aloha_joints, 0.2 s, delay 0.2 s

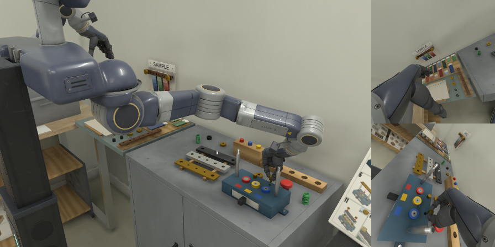R joints 7 80 95 51 -59 -106 -134, 527 -376 982, 0 0 -100, 25 97 0, 1, tips 15 35 124, 16 58 125, 7 45 63, -10 43 56, -22 41 51. L joints 88 98 -31 118 98 -112 48, 322 330 1303, 0 -1 -100, -97 -26 0, 96, tips 15 12 123, 21 -106 124, 4 -106 125, -13 -107 122, -28 -104 102. Torso joints 672. Base. Camera -254 -840 1555, 61 69 -40, 74 -67 -2
[1.530, 1.713, -0.544, 2.064, 1.718, -1.963, 0.842, 1.00, 0.015, 0.012, 0.123, 0.021, -0.106, 0.124, 0.004, -0.106, 0.125, -0.013, -0.107, 0.122, -0.028, -0.104, 0.102, 0.123, 1.397, 1.664, 0.895, -1.025, -1.849, -2.331, 0.01, 0.015, 0.035, 0.124, 0.016, 0.058, 0.125, 0.007, 0.045, 0.063, -0.010, 0.043, 0.056, -0.022, 0.041, 0.051, 0.672, 0.000, 0.000, 0.000]

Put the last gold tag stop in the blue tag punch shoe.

[1.531, 1.713, -0.545, 2.064, 1.718, -1.963, 0.842, 1.00, 0.015, 0.012, 0.123, 0.021, -0.106, 0.124, 0.004, -0.106, 0.125, -0.013, -0.107, 0.122, -0.028, -0.104, 0.102, 0.125, 1.393, 1.663, 0.897, -1.023, -1.852, -2.339, 0.00, 0.017, 0.052, 0.118, 0.019, 0.043, 0.119, 0.007, 0.045, 0.063, -0.011, 0.043, 0.055, -0.021, 0.041, 0.051, 0.672, 0.000, 0.000, 0.000]
